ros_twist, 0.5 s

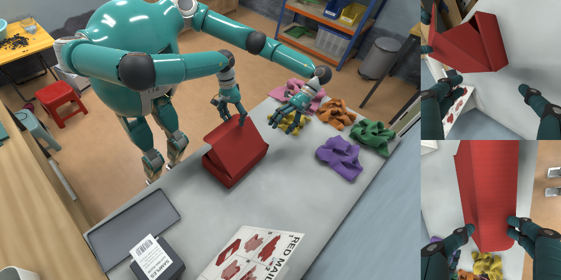R 467 86 953, 32 -1 -95, -95 3 -32, 52, tips 0 -36 145, 12 34 146, -12 34 146. L 610 207 924, -6 -69 -72, 37 66 -66, 92, tips 0 55 145, 12 -54 146, -12 -53 147. Base. Camera 823 -435 1633, -41 45 -79, 72 69 2

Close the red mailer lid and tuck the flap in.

right_twist: {linear: {x: 0.000, y: 0.000, z: 0.001}, angular: {x: 0.00, y: 0.00, z: 0.00}}
right_gripper: {position: 0.052}
right_thumb: {thumb_x: 0.000, thumb_y: 0.000, thumb_z: 0.000}
right_index: {index_x: 0.000, index_y: 0.002, index_z: 0.002}
right_middle: {middle_x: 0.000, middle_y: 0.000, middle_z: 0.002}
left_twist: {linear: {x: 0.089, y: -0.107, z: 0.015}, angular: {x: 0.42, y: -1.00, z: -0.96}}
left_gripper: {position: 0.093}
left_thumb: {thumb_x: 0.000, thumb_y: 0.000, thumb_z: 0.000}
left_index: {index_x: 0.000, index_y: 0.000, index_z: 0.000}
left_middle: {middle_x: 0.000, middle_y: 0.000, middle_z: 0.000}
cmd_vel: {linear: {x: 0.000, y: 0.000}, angular: {z: 0.000}}
